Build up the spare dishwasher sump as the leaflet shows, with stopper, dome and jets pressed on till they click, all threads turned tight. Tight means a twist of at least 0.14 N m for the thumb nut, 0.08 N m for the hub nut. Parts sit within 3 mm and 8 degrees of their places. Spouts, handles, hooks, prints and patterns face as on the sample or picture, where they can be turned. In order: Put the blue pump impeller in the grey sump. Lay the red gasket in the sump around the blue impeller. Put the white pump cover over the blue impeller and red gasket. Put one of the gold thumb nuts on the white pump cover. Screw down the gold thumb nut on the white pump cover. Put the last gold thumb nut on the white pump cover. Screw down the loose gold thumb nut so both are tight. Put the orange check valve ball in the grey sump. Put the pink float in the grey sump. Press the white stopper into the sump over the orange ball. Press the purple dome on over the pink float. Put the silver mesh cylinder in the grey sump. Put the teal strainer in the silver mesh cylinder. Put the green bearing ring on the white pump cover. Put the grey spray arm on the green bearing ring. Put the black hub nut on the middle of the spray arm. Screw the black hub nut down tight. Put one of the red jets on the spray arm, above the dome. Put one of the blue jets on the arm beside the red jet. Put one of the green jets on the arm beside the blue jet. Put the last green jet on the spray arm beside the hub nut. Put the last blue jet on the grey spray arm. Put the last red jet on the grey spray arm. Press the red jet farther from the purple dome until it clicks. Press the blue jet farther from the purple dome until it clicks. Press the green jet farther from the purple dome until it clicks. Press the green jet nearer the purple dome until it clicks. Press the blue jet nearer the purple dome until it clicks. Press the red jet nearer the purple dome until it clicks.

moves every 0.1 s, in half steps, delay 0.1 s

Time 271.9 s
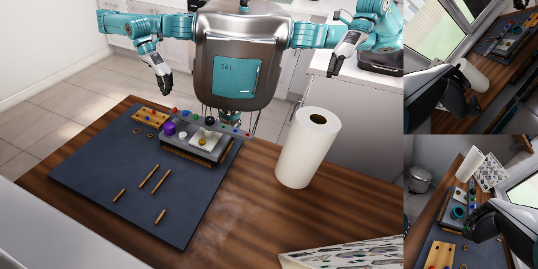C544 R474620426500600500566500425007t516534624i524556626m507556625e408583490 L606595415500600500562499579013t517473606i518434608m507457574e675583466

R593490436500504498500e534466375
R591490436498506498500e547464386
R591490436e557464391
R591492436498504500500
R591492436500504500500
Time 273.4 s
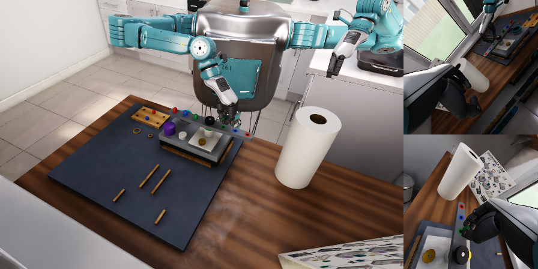C544 R521622392500600500559500419007t516534624i524556626m507556625e439572440 L606595415500600500562499579013t517473606i518434608m507457574e675583466

hold
hold
R500502500
R500506498
R500508498
R502510498
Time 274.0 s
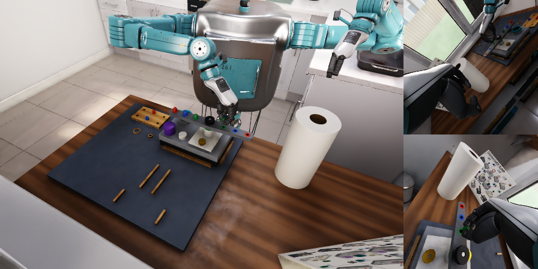C544 R521623392500600500559500419007t516534624i524556626m507556625e439573440 L606595415500600500562499579013t517473606i518434608m507457574e675583466

R502512498500502498500
R500512500
R500512500500500500500
R500512500
R500512500
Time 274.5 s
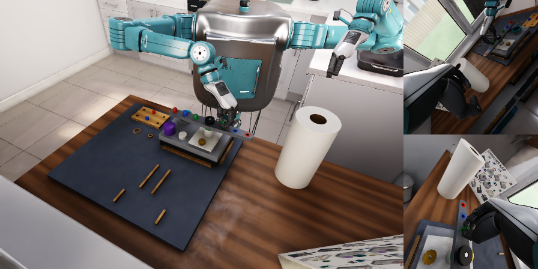C544 R521626392500600500559500419007t516534624i524556626m507556625e439575440 L606595415500600500562499579013t517473606i518434608m507457574e675583466

R500510500
R500510500
hold
hold
R500498500
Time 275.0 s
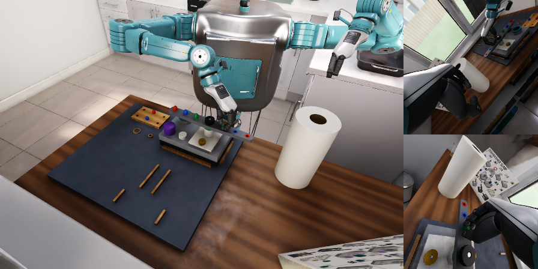C544 R521628392500600500559500419007t516534624i524556626m507556625e439576439 L606595415500600500562499579013t517473606i518434608m507457574e675583466

hold
R500498500
R500498500
hold
hold
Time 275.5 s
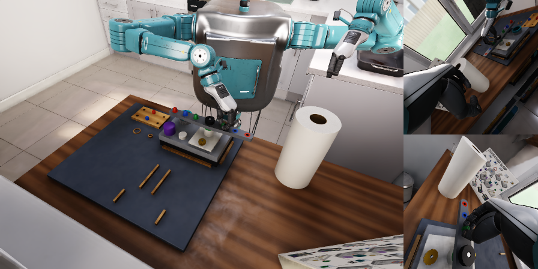C544 R521627392500600500559500419007t516534624i524556626m507556625e439576439 L606595415500600500562499579013t517473606i518434608m507457574e675583466

Rt500506499i500497499m499498499
Rt500502500i500499500m500499500
Rt500499500i500501500m500501500
Rt500499500i499501500
Rt500498500i499502500m500502500
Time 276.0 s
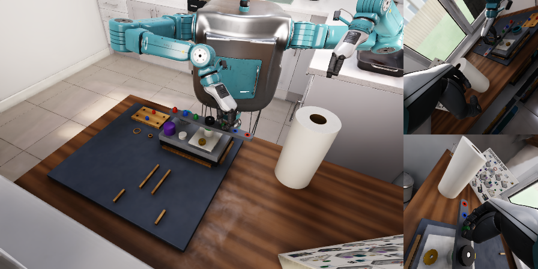C544 R521627392500600500559500419010t515532625i524557626m507557626e439576439 L606595415500600500562499579013t517473606i518434608m507457574e675583466

Rt500498500i500503500m500503500
Rt500495500i500508500m500508500
Rt500494500i500509500m500508500
Rt500497500i500506500
hold
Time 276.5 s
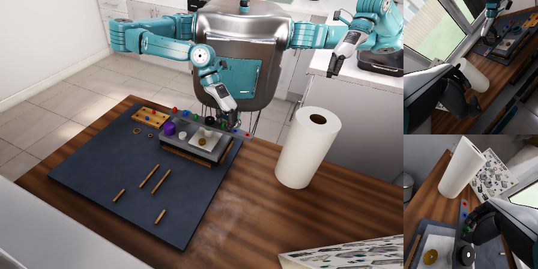C544 R521627392500600500559500419024t515527625i524566626m507566626e439576439 L606595415500600500562499579013t517473606i518434608m507457574e675583466

hold
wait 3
R500480500
R494462502
R469460517
R438472533e446488547
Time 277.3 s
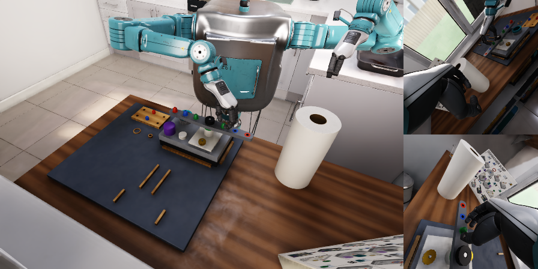C544 R520622392500600500559500419024t515527625i524567626m507566626e437573442 L607595415500600501562499579013t517473606i518434608m507457574e675583466

R415484545e427496566
R406496550e422508579
R404500552e423518587
R404502552e431522592
R404502550e440524597
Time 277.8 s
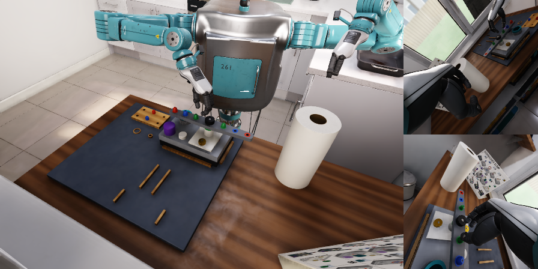C544 R500620403500600499559499419024t515527625i524567626m507566626e421574458 L606595415500600500562500579013t517473606i518434608m507457574e675583466

R404500550e448524603
R404500552e457526608
R404500552
R404502550
R406504550
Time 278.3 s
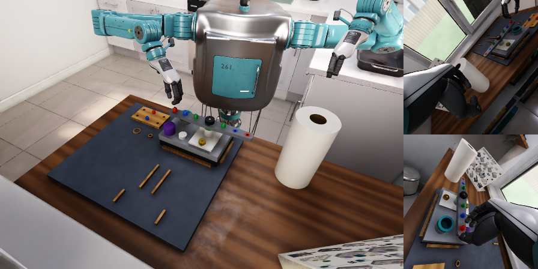C544 R472620419500600499559499419024t515527625i524567626m507566626e407583493 L606595415500600500562500579013t517473606i518434608m507457574e675583466

R408510550
R410524548
R425552538e509530582
R444578529e511528561 Le500504494
R469592515
